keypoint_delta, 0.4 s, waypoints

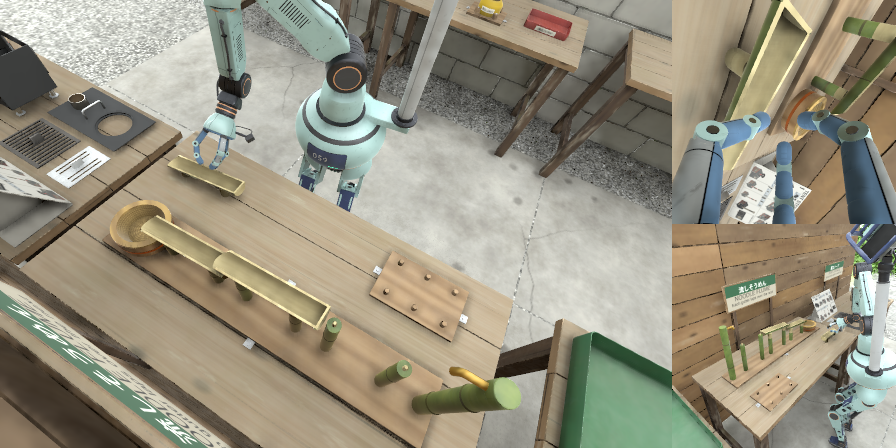R -303 770 676, -29 64 -71, -37 -76 -53, 34, tips 0 -25 147, 22 12 146, -21 12 146. Base. Camera 891, 9 84 53, 99 -11 0

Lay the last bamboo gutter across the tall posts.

R486529550499498499502505503i500500500m500500500 B500500500
